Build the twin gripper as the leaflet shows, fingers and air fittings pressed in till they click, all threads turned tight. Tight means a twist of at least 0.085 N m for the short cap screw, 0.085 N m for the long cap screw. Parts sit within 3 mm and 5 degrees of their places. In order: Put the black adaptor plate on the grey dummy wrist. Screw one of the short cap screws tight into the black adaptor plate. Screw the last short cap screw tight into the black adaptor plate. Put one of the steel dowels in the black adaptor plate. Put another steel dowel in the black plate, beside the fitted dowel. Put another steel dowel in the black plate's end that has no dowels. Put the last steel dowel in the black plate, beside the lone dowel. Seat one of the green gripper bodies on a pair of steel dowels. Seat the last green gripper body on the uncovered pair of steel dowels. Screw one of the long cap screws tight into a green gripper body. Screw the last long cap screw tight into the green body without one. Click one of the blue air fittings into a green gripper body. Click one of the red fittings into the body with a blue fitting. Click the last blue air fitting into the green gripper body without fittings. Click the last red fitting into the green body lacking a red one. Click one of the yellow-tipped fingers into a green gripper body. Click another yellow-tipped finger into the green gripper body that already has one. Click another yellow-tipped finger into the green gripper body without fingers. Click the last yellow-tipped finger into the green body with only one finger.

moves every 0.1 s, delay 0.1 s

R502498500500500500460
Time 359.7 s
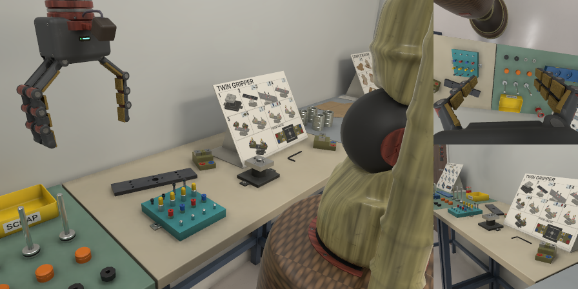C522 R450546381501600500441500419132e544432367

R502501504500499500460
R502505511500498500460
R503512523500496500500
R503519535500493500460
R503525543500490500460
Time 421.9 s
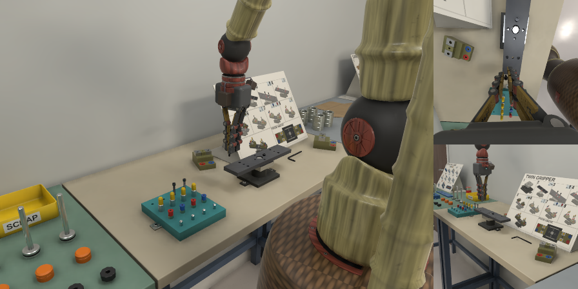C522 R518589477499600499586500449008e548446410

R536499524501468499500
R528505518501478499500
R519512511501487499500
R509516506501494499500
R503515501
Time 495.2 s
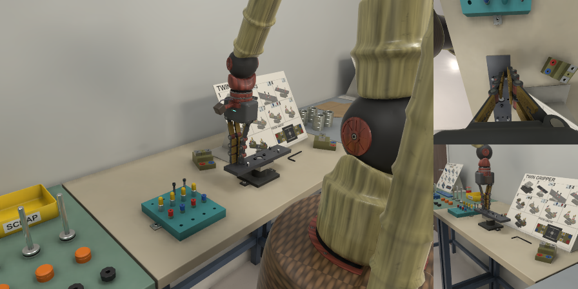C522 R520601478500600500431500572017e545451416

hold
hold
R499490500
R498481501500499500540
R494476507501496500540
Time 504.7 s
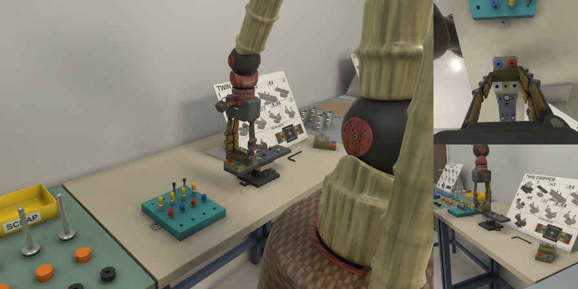C522 R521598474501600500431500572057e546449412

hold
hold
hold
hold
hold
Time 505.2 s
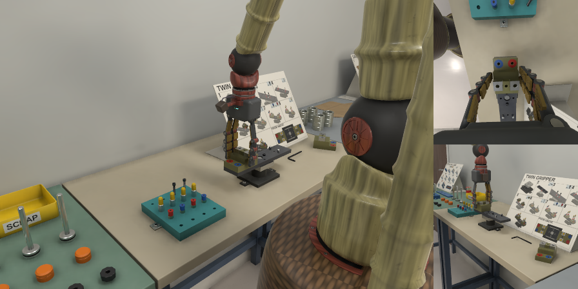C522 R521598474500600501431500572072e546449411

hold
R500490499
R500480499
R503466501
R507459504500500500504
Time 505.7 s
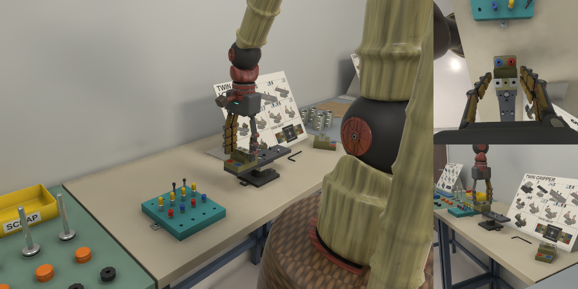C522 R522589474500600501431499572072e548445407

R516462513499499500500
R524474523499497500500
R532490531499496500500
R537501536500495500500
R539507537500495499500
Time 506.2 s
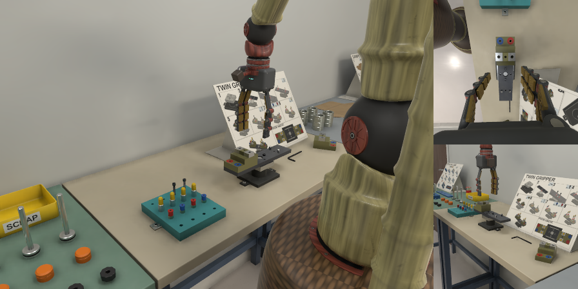C522 R537581489499600500426500568076e554444409

R539507537501494499500
R539507536501493499500
R539507536501493499500
R539507537501493499500
R539508537501493499500
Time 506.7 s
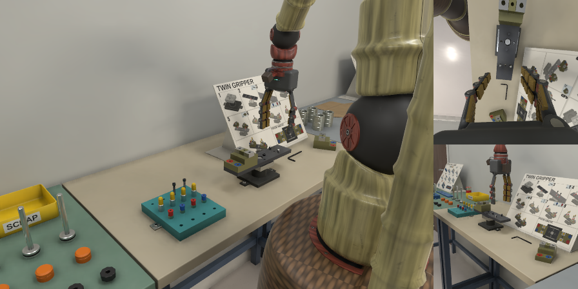C522 R557586509500600499419500558076e561452425

R539508536501492499500
R538508536501492499500
R538507536501493500500
R538507536501493500500
R539507536501493499500
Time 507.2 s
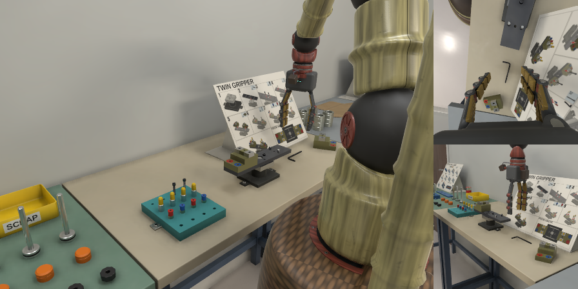C522 R578591529499600499411500546076e571463440

R539508536502493499500
R538507536502493499500
R538507536501494499500
R538507536501495499500
R536508535501495500500
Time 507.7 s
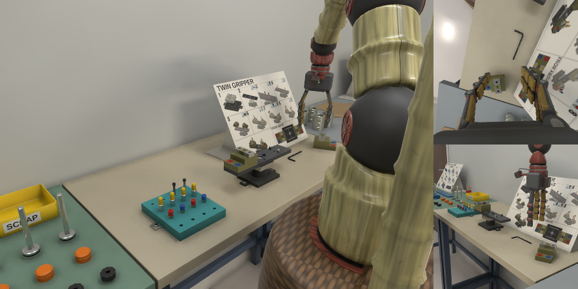C522 R596595547500600499407500537076e581479454

R532509530501496500500
R525510523501497499500
R514514512
R505515504
R500510500
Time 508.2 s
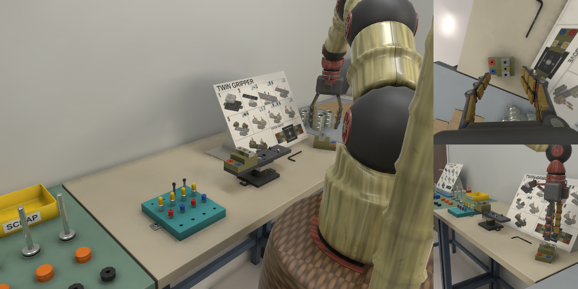C522 R607602558500600499405500532076e587494462

R500502499
R500499498
hold
hold
hold
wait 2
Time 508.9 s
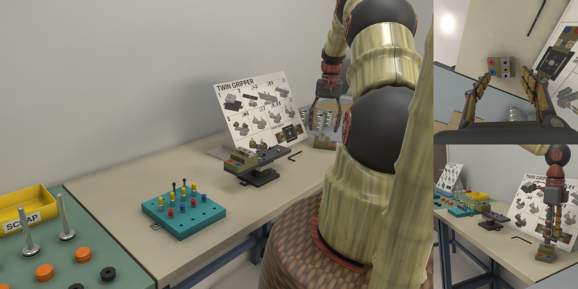C522 R607604558500600500405500533076e587494462

hold
R499503495
R498508492
R498514493
R499517497
R500518499
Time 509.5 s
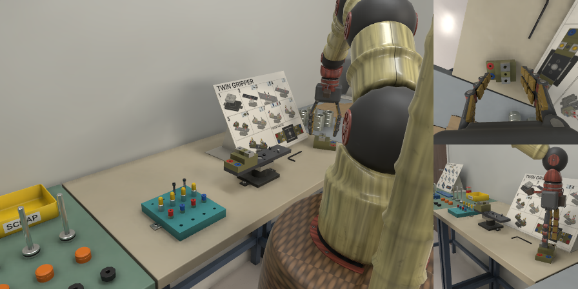C522 R606610556500600500405500533076e586496463

R501514499
R500507498
hold
hold
hold
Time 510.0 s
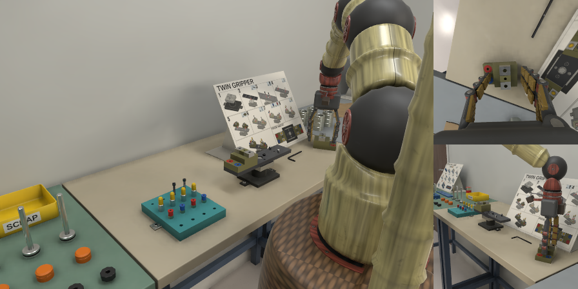C522 R606614556500600500405500533076e587498464

hold
R501498499501500500460
R501498498501500500460
R500498498500500500460
hold
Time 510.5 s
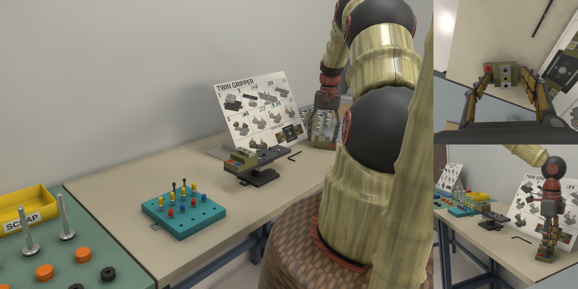C522 R606614556500600500405500533071e587498463

R500498499500500500460
R500498498500500500460
R500498498500500500460
R500498498500500500490
R500498498500500500490
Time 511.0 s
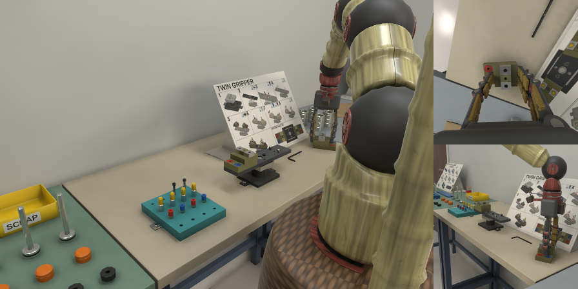C522 R606614556500600500405500533057e587498464

R500498498500500500490
hold
hold
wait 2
R500490498
R498483496500499501500
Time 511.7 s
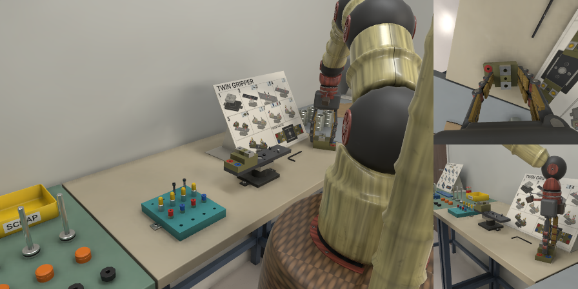C522 R606614556500600500405500532057e587498463

R490477489501496500500
R480477478501492500500
R470478469500487500500
R465478465499483500500
R463480463499480500500
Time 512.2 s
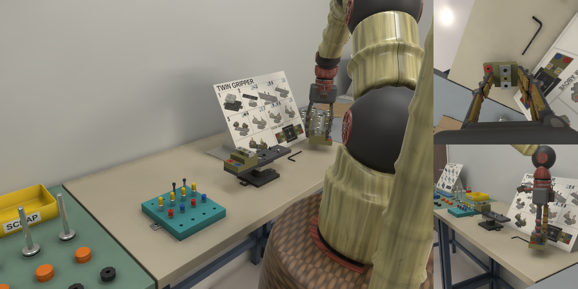C522 R595604545500600501401500515057e580481454

R463481462499477500500
R463481462499475500500
R463480462499475500500
R463480463499475500500
R463481462499474500500
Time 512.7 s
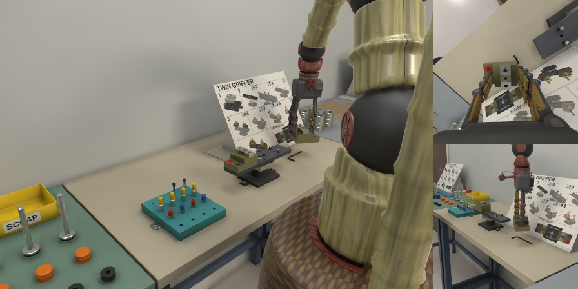C522 R573594523500600501406501466057e570463439

R463481462499475500500
R463481462499477500500
R464481465499480500500
R467483467499484500500
R474492473499489501500
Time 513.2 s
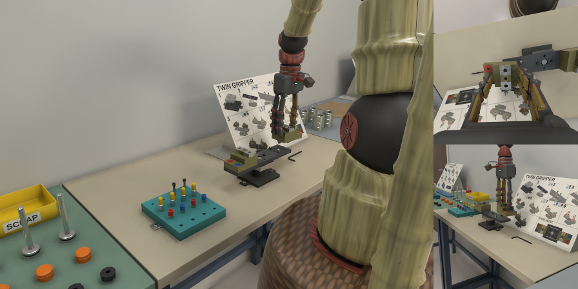C522 R556587506501600501423501436057e561452424

R482502481499493501500
R490510490
R496513497500499500500
R499509499
hold
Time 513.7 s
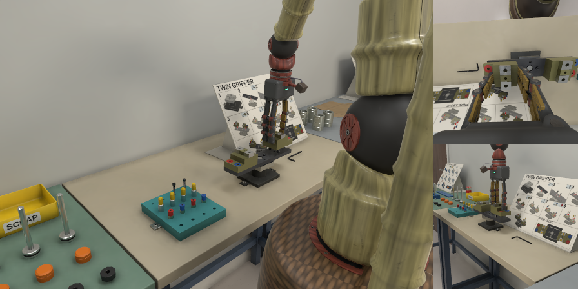C522 R550592502500600500427500431057e559453424

R500497498
hold
hold
hold
hold
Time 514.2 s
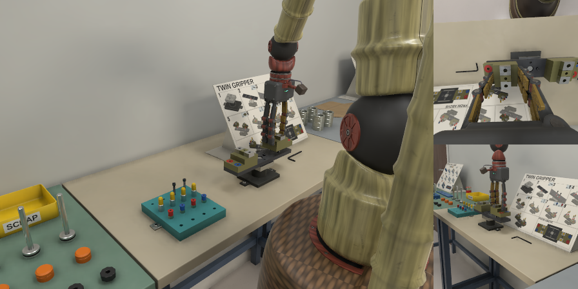C522 R550592502500600500427500431057e559453424

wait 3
R500498499
R500499499
R500501499
R501502498
R501502498
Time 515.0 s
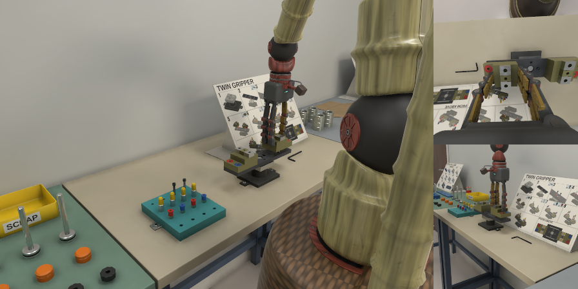C522 R550594502500600500427500431057e559453425

R500502498
R500502499
R500502499
R500501499
R500500499
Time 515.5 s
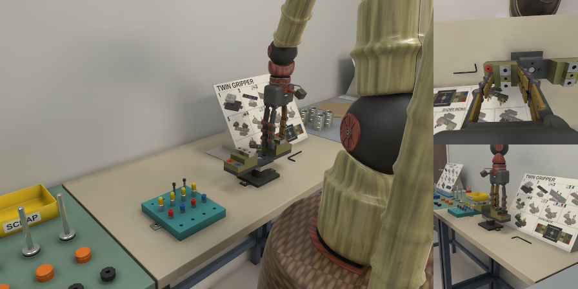C522 R550596502500600500427500431057e559454426

R500500498
hold
hold
R500500498500500500515
R500498498
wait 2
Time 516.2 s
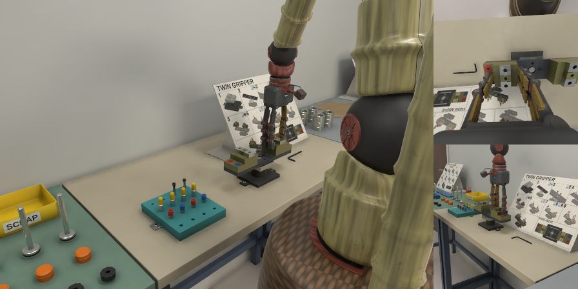C522 R550596502500600500427500431058e559454426

hold
hold
R501498499
hold
hold
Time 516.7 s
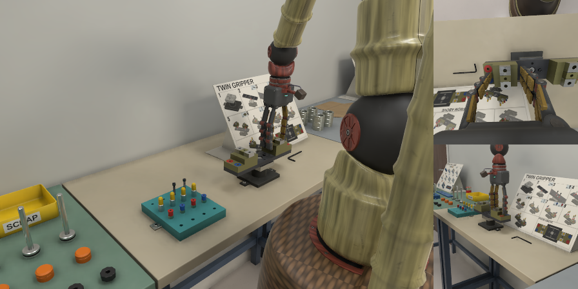C522 R550596502500600500427500431072e559454426

hold
R500490498
R499481497
R494469495
R488463490500498500460
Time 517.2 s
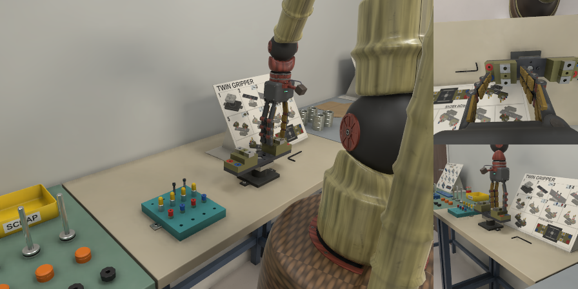C522 R549589501500600500427500431072e559451422

R477468484500491500460
R468482477500484500460
R460495473500479500500
R456502471499475500460
R455505470499473500461
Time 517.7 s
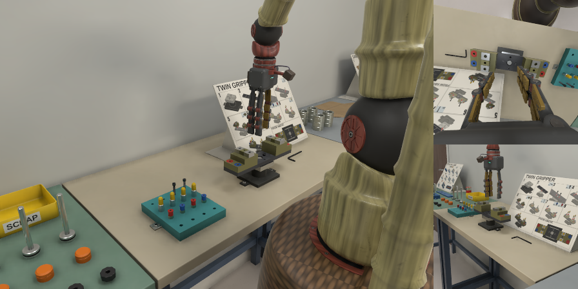C522 R532582490500600501451501413049e553445412

R456507469500471500500
R456507469500470501500
R456506469499469501500
R455505470500469501500
R455506470500470501500
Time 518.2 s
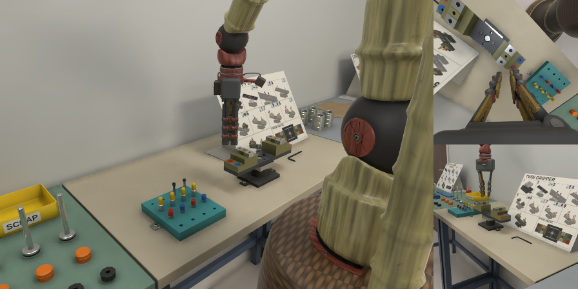C522 R508586475501600501504501400019e544445406

R455507469499472500500
R456509470499474500500
R460517473500478501500
R466525476500483501500
R477530483499490501500
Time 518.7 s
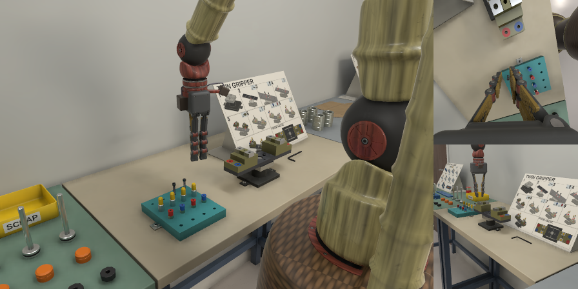C522 R486594460501600501545500411019e532449404

R487531491
R495528497
R500521499
R501510500
R501503499
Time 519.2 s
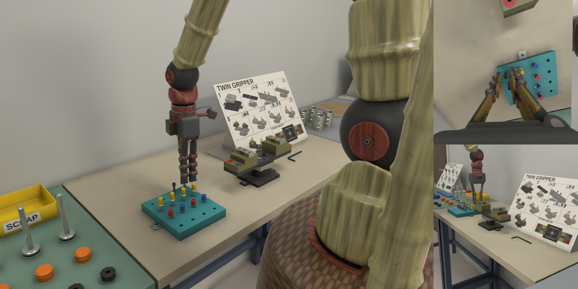C522 R482606458500600500548500412019e526455409

R501499499
hold
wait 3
R501499500
R502499501
hold
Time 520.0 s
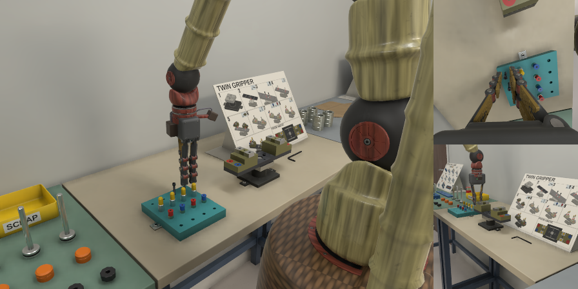C522 R482607458500600500548500412019e526455409

hold
hold
R500498499500500500481
hold
hold
hold
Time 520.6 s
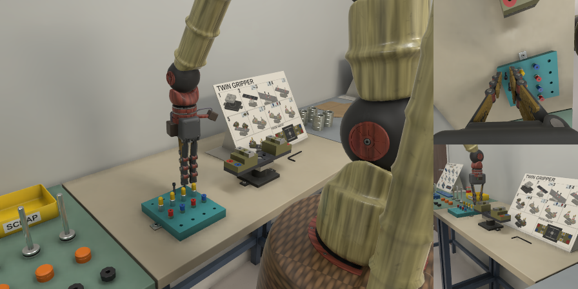C522 R482607458500600500548500412016e526455409

hold
hold
hold
hold
R501490499
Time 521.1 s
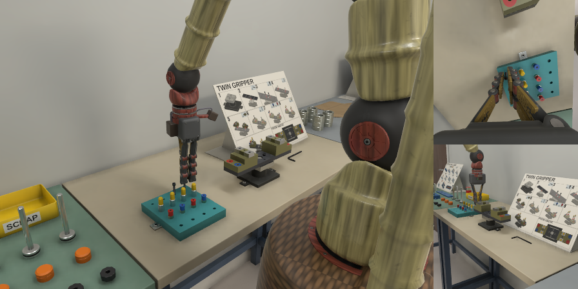C522 R482607458500600500548500412008e526455409

R501480500
R503466501
R508456503
R516452510500497500500
R526457516500494500500
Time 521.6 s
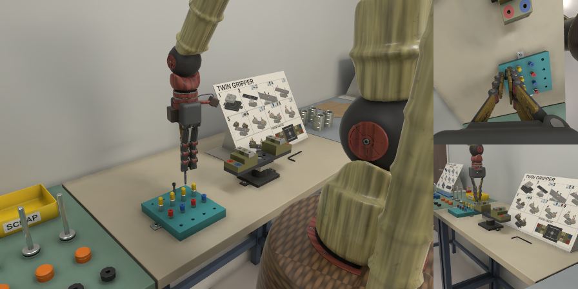C522 R484592459500600501549501413008e534447402

R535467523500490500500
R540476527500487499500
R543480529500485499500
R544481528500484499500
R544481528500483499500
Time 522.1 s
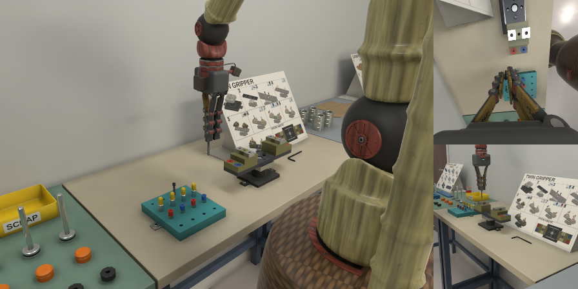C522 R506576474499600500569501427008e546442401

R544481528501482498500
R544482528501482498500
R544482528501482499500
R544482527501482499500
R544482527501483499500
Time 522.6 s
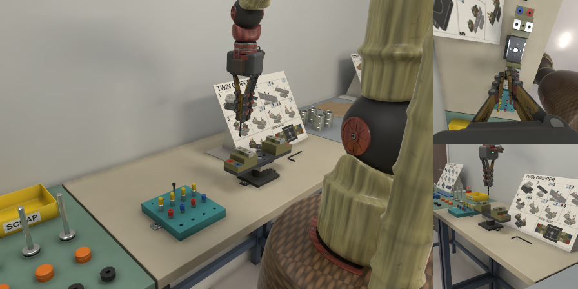C522 R526568487499600500587501450008e554441404

R544483527500484499500
R543487527500485499500
R537499523501489499500
R528512517501493499500
R517522510501496499500
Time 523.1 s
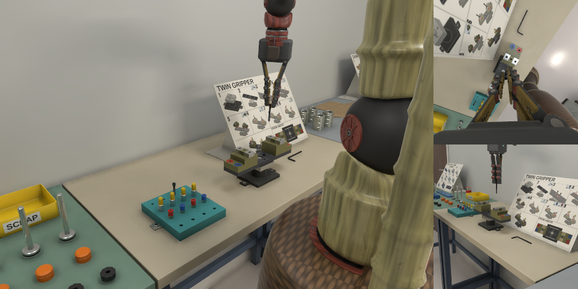C522 R547564501499600500596501473008e560443412

R509527505
R504525501
R501518499
R500509498
R500503498
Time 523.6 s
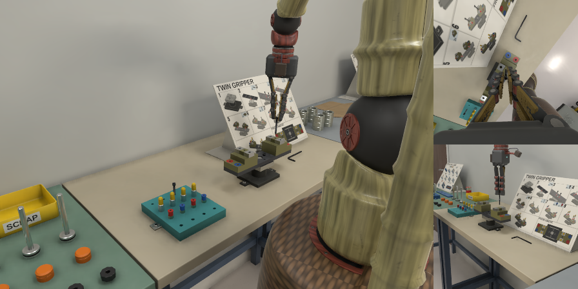C522 R551577503500600500597500476008e560447418

hold
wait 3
R500498498
R500498497
hold
hold
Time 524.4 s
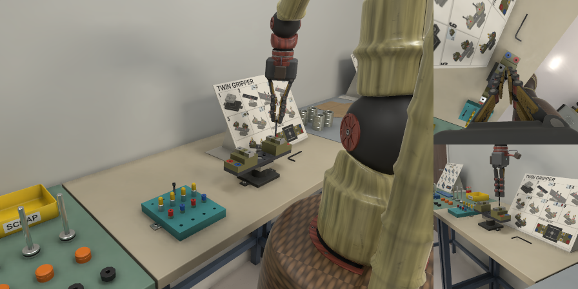C522 R551577503500600500597501476008e560447417

hold
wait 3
R500499499
R499501499500500499500
R499503499
R500504499
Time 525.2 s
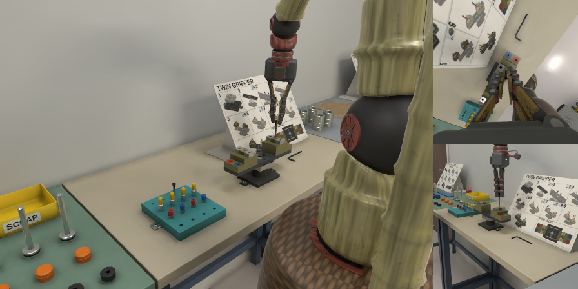C522 R550578503500600500597500476008e560447418

R501503498
R501503498
R500503498
R500504499
R500504499
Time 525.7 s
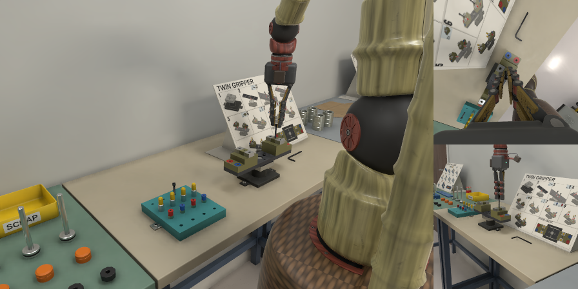C522 R550581503500600500597500476008e560448420

R500504499
R500503498
R500503498
R500504498
R500504498
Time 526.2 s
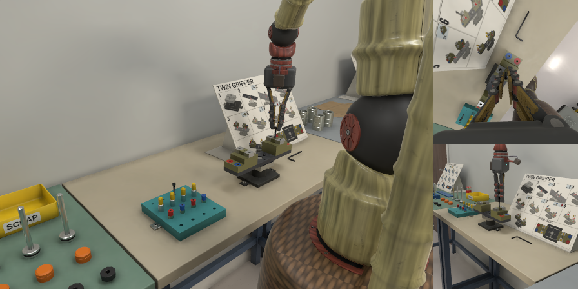C522 R550584503500600500597500476008e559450421

R500504499
R501503499
R501504499
R500503498
R500503498
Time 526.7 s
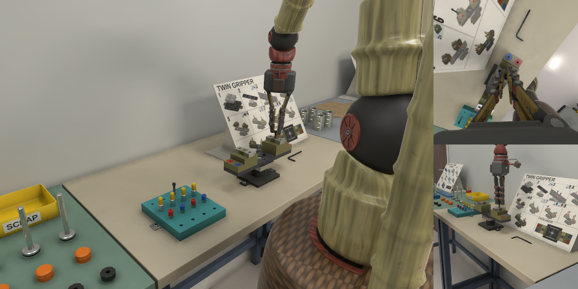C522 R550587503500600500597500476008e559451422

R500503498
R500504499
R500504499
R500503499
R501503498
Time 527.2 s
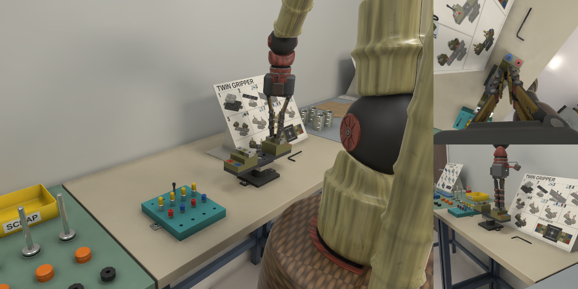C522 R551590503500600500597500476008e559452424

R500502499
hold
R500498499
hold
hold
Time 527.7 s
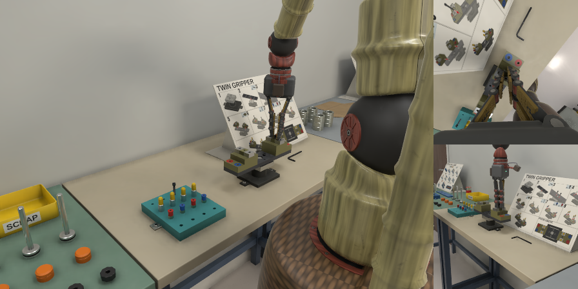C522 R551590503500600500597500476008e559452424

hold
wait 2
R501498499500519500500
R502498499500540501500
R502499498501552501500
R502499497501557500500
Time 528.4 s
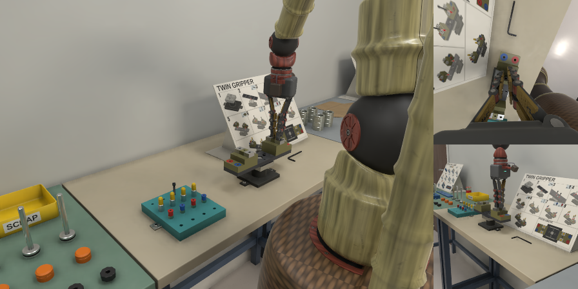C522 R551590503500600500568500427008e559452424

R501498497500560500500
R501498497500560501500
R500498497501560501500
R499498497501560501500
R499498497500560501500
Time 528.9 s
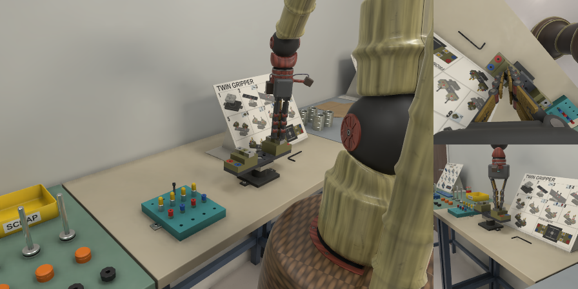C522 R552590501501600500477500403008e559451423

R498498497500560501500
R498498498501560501500
R497498498501560501500
R497498499501560501500
R497498499501560501500
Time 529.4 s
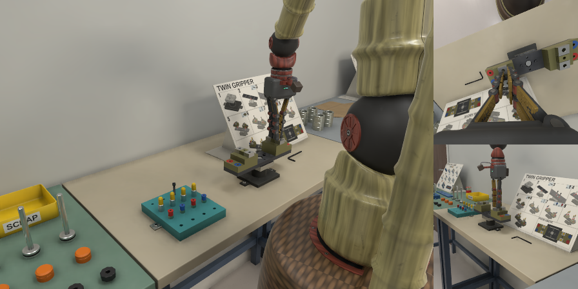C522 R551590500501600500403501476008e559451422

R497498500501560501500
R497498501501560501500
R497498501501560501500
R498498502501560501500
R498498502501560501500
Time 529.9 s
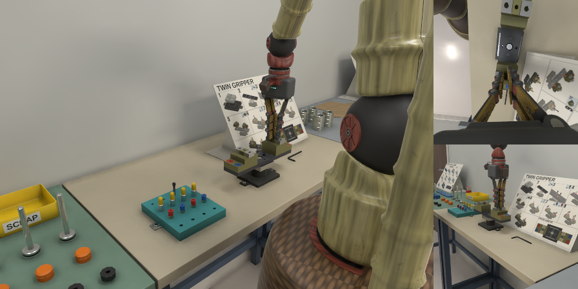C522 R549590501500600499442501582008e558452423

R499498502501560500500
R499498503501560500500
R500498503502559500500
R501498502502559500500
R501498502501559501500
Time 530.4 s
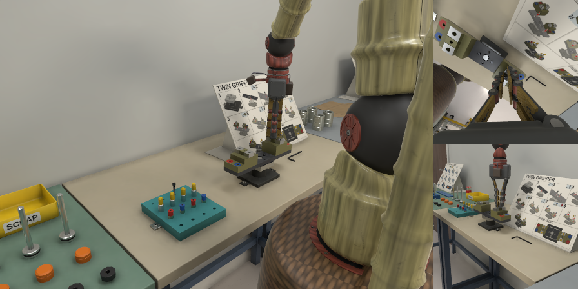C522 R549590502500600500536500593008e558452424

R502498502501559501500
R502498501501556500510
R502498500501540500508
R501498500501521500500
R500497499500508500500
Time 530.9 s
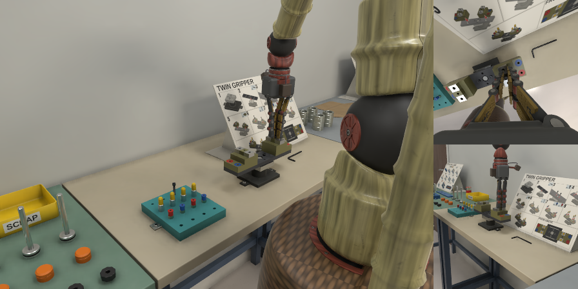C522 R550590503500600500593500538009e559452424

hold
hold
hold
hold
hold
R499499498501481500500
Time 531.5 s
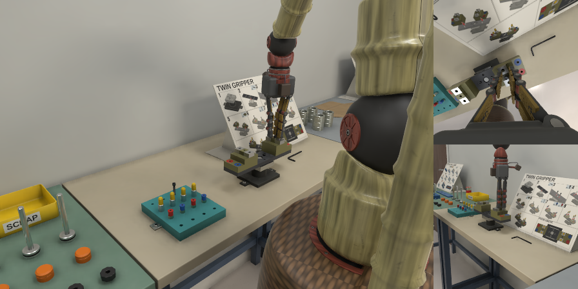C522 R549590503500600500593500536016e559452424

R498499498501460500500
R498498497500448499500
R499498496500444499500
R499498495500441500500
R500498495500440500500
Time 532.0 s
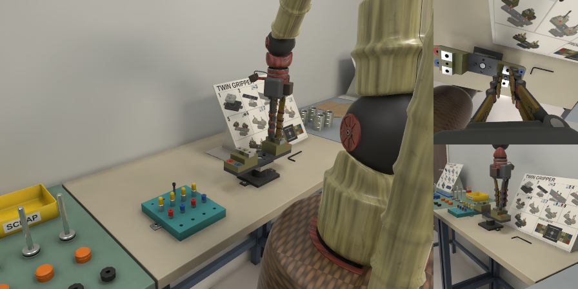C522 R548590502500600500529500596016e558452423

R501498495500441499500
R501498495500441499500
R502498496500441500500
R502498497500440500500
R503499497500440499500
